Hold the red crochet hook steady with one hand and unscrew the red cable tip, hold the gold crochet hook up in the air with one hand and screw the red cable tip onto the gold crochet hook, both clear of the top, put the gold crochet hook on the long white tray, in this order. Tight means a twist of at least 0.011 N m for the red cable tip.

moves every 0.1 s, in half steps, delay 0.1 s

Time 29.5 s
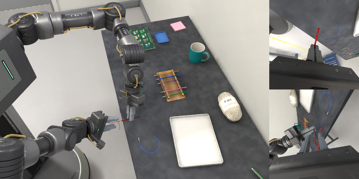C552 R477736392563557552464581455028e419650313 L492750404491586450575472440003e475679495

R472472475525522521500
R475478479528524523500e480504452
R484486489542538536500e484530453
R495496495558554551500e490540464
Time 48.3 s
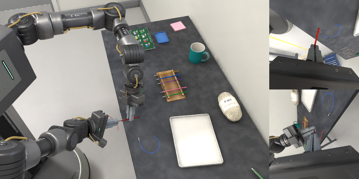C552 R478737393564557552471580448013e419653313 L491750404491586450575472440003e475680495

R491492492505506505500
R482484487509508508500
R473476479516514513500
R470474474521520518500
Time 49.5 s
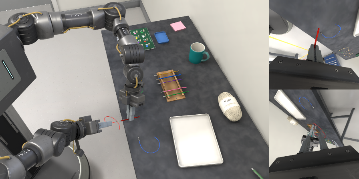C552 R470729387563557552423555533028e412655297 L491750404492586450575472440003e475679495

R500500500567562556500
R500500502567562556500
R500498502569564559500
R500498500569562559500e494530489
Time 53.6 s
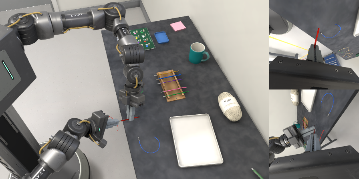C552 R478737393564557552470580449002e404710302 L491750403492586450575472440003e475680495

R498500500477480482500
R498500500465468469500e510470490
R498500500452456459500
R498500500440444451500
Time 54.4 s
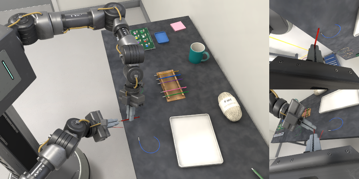C552 R478737393564557552555515417002e409695298 L491750403491586450575472440003e475680495

R498500500429436441500e516444499
R498498498427434441500
R498498500427434439500
R500498500429436439500e513444504
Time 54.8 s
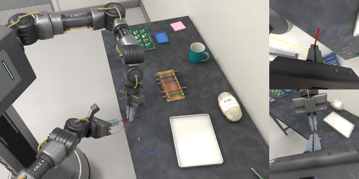C552 R478737393563557552577457453002e412686298 L491750403491586450575472440003e475680495

R498498498429436441500
R498498498429436441500
R498500500429436439500e512448514
R498500500429436439500
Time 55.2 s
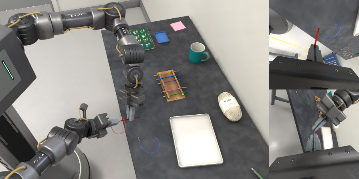C552 R478737393563557552550418529002e415672301 L491750403492586450575472439003e475680495

R498498498429436439500
R498498500429436439500e512448526
R498498498429436439500
R498498500429436439500e506462521
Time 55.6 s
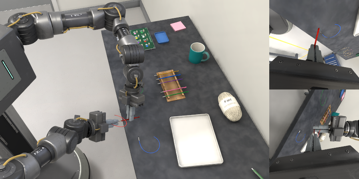C552 R478737393564557552490439579002e417661306 L491750403491586450575472439003e475679495

R498498500429436441500e502478511
R498498498429436439500e501486506
R498498498429436439500e500498500
R498498498429436441500e499502496
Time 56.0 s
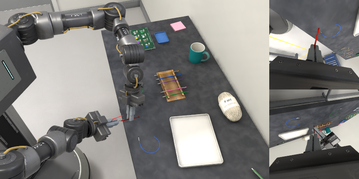C552 R478737393564557552442491581002e418658308 L491750403491586450575472440003e475680495

R498498498429436441500e500498500
R498498498429434439500e498496498
R498498500429434439500e500500500
R498498500429434439500e499502496
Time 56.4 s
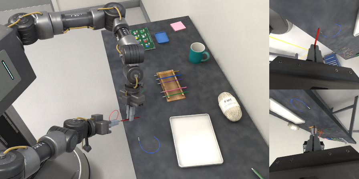C552 R478737393564557552423554535002e418658308 L491750403491586449575472440003e475680495

R496498497431436441500e500490502
R496498497436442446500
R496498499443450452500
R498498500458462464500
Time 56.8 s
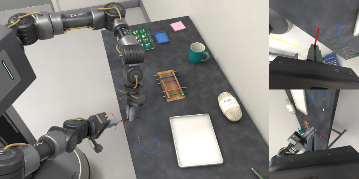C552 R478737393564557552450582471002e418656309 L491750403491586450574472439003e475680495

R498498500470472476500
R496498497484486487500
hold
hold
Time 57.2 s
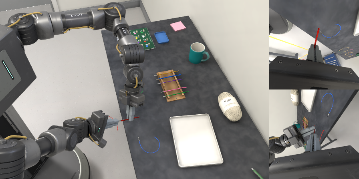C552 R478736393564557552470580449002e419652313 L491750403491586449574472439003e475680495

hold
R500500500500500502526
R502502502
hold
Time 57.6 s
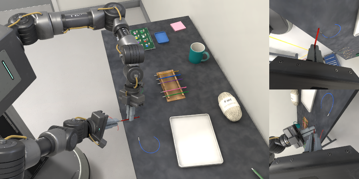C552 R478737393563557552470580448020e419652313 L491750404491586450575472440003e475680495

R498500500502502500500
R491494492506504503500
R482486487511508508500
R475476479516514513500
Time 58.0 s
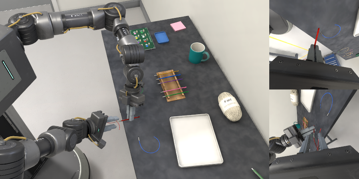C552 R477736392563557552468581451028e419652312 L492750404492586450575472440003e475680495

R470472474521520518500
R470472472523522520500
R474476477528526523500
R484486487542538536500
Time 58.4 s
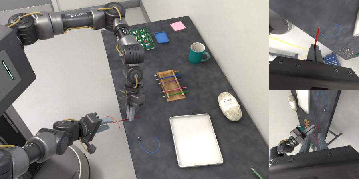C552 R470730387564557552449582473028e414649303 L491750403492586450575472440003e475680495

R494496497558552551500
R502500500565560558500e495526481
R502500500569564559500
R500500500567562556500
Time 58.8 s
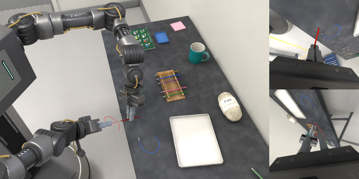C552 R470729386563557552424560525028e413653299 L491750403492586450575472440003e475680495

R498502500567562558500e495534483
R500500500569562559500
R500498500569562557500
R500500500569564559500
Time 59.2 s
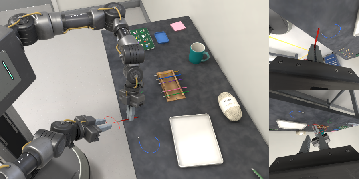C552 R470729386563557552439494579028e411663293 L491750403492586450575472440003e475680495

R500500500567562558500e498530489
R500500500567562558500
R500498500567562556500
R498500500569564559500
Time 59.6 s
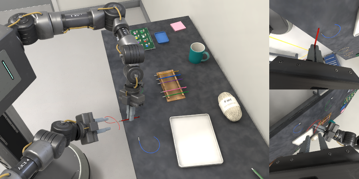C552 R470729386563557552484444581028e410668292 L491750403492586450575472440003e475679495

R498500500569562559500e493532495
R500500500569562559500
R500498500567562558500
R500500502567562558500
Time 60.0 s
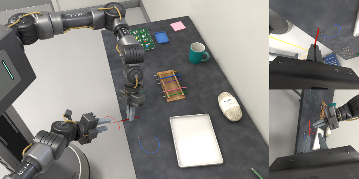C552 R470729386563557552549418530028e408677290 L491750403492586450575472440003e475680495

R500500500569564559500
R500500500569564559500e494534501
R500498500569562559500
R500498502567562556500
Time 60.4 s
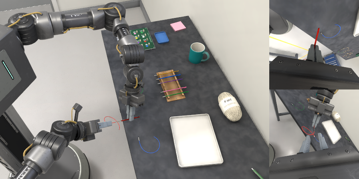C552 R470729386563557552576442471028e407684289 L491750403492586450575472440003e475680495

R500502500567562558500e493534503
R498500500567562556500
R500500498569562559500
R500500500569562559500
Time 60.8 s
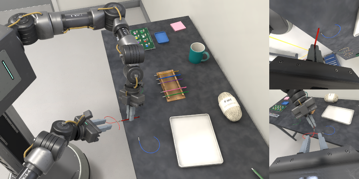C552 R470729386564557552559508420028e404693290 L491750403492586450575472440003e475680495

R500500500567562558500e495530507
R500500502567564558500
R502502502565560556500
R508510510551546543500
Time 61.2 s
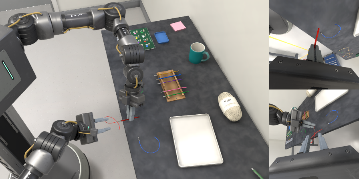C552 R470729387563557552513558420028e404698291 L491750403492586450575472440003e475680495

R520520516536532529500e502526525
R526524523527524521500
R528526525523522520500
R524522523519518518500
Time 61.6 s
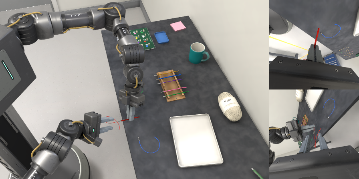C552 R474733390563557552482577438028e404704296 L491750403492586450575472440003e475679495

R519518518514514513500
R511510508509510506500
R505504505506506503500
hold
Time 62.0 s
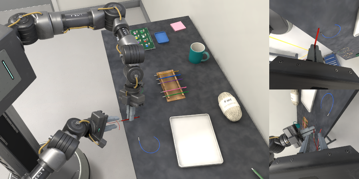C552 R478737393564557552470580448028e405709302 L491750403492586450575472440003e475680495

R500500500
hold
R500500500500500500472
hold
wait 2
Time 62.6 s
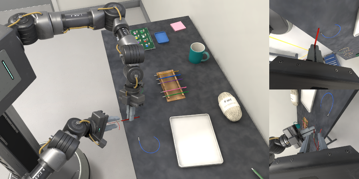C552 R478737393564557552469580449020e405709302 L491750403492586450575472440003e475680495

hold
hold
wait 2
R498500500489490492500
R498500500479480482500
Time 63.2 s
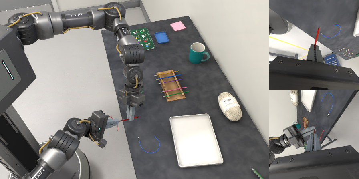C552 R478737393564557552469580449002e405709302 L491750403492586450575472440003e475680495

R498500498465466469500
R500500498452456459500e513462486
R500498500440446451500
R498498500433440444500
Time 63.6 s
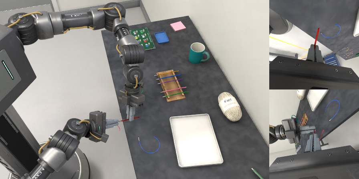C552 R478737393564557552499568427002e406705300 L491750403492586450575472440003e475680495

R498498500429436441500
R498500500429436441500e516444493
R498498498429434439500
R498498498429436439500
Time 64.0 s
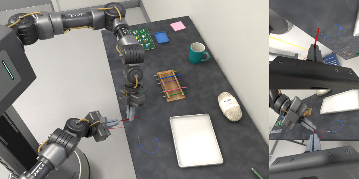C552 R478737393564557552554515417002e409694298 L491750403491586450575472440003e475680495

R498500500427436439500e516442501
R500498500427436439500
R500498500427436441500
R498498500429436441500
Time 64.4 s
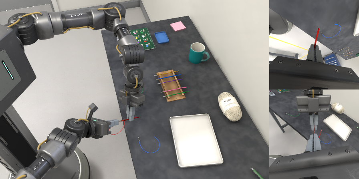C552 R478737393564557552577450461002e412683298 L491750403491586450575472439003e475680495

R498498498429436439500e512442510
R498498498429434439500
R498498500429436439500
R498498500427436439500
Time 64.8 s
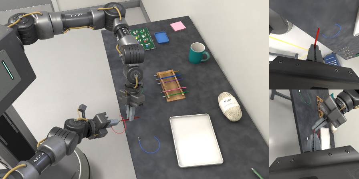C552 R478737393563557552550418528002e415671301 L491750403492586450575472440003e475679495

R498498500429436439500e511442528
R498498500429434439500
R498498500429434439500e506464521
R498498500427436439500e502480511
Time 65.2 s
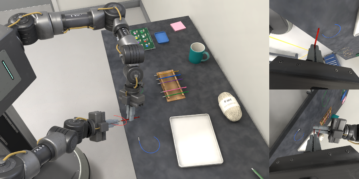C552 R478737393563557552482445582002e418659308 L491750403491586450575472440003e475679495

R496498497429436441500e500500500
R496498497429434441500e499504496
R498498498429434439500e499504496
R498500498429434439500e499504496
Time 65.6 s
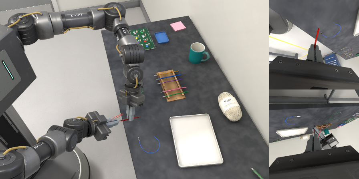C552 R478736393564557552437499578002e418658308 L491750403491586450575472440003e475680495

R496498497429434439500e500498500
R496498497429436441500e500498500
R496498497429436441500e500500500
R498498498431436441500
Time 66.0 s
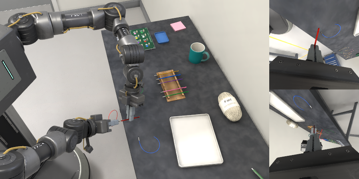C552 R478737393564557552425560526002e418658308 L491750403491586450575472439003e475679495

R498498498436442446500
R498498498443448452500
R496498499458462464500
R496498497470474474500
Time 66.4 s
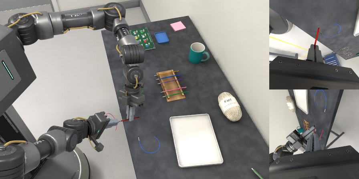C552 R478736393563557552460582460002e419652312 L491750403491586450575472440003e475680495

R496498497484486487500
hold
hold
R500502500500500500526
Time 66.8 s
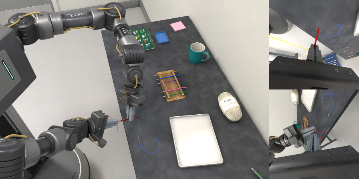C552 R478736393564557552471580448002e419651314 L491749403491586449575472440003e475680495

hold
R500502500
R498500500502502502500
R491494494505506505500
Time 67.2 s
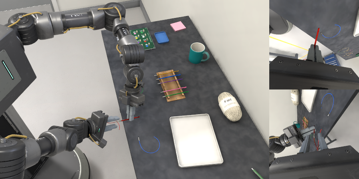C552 R478737393564557552470580448028e419651314 L492750404492586450575472440003e475680495

R484486487509508508500
R476476477516514513500
R470470474521520518500
R470472474525522521500
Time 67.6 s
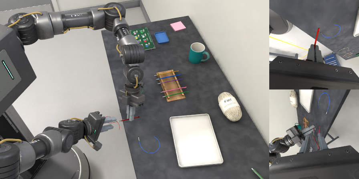C552 R474733390564557552461582458028e417650310 L492750404491586450575472440003e475680495

R473478479528524523500
R484486487542538536500
R495496495556552550500
R500500500565560556500e494528477
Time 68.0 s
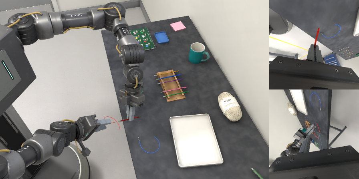C552 R470729386563557552433574500028e413650300 L491750403492586450575472440003e475680495

R502500500569564559500
R500500500569562559500
R500500500567562556500
R500500500567564558500e495530485
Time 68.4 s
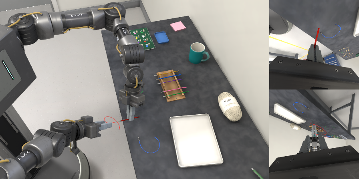C552 R470729386563557552424535555028e412656296 L491750404492586450575472440003e475680495

R500498502567562558500
R500498500569562557500
R500500500569564557500e493536484 Le500500500
R500500500569562559500
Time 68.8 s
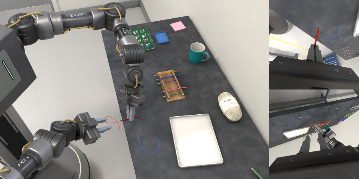C552 R470729386564557552456471585028e411664293 L492750404492586450575472440003e475680495

R500500500567562558500
R498502500567562558500
R498500500569562559500e491536492
R500498500569562559500
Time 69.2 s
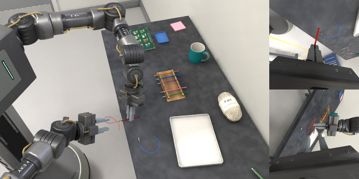C552 R470729386563557552522422559028e409673290 L491750403491586450575472440003e475680495

R500498500567562556500
R500500500567562558500e494534497
R500500500567562558500
R500500500567562556500
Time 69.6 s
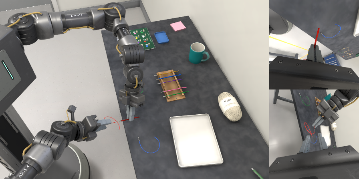C552 R470729386563557552564424506028e407679289 L491750403492586450575472440003e475680495

R500500500567564556500e494534501
R500500500569562559500
R500498502569562559500
R498500500569562559500
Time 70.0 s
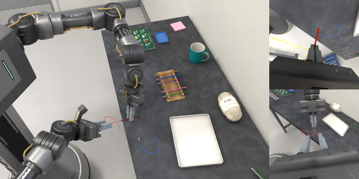C552 R470729386563557552574475438028e405689289 L491750403492586450575472440003e475680495

R500500500569564559500e493530503
R500500500567562558500
R500498500567562558500
R500500500567562556500
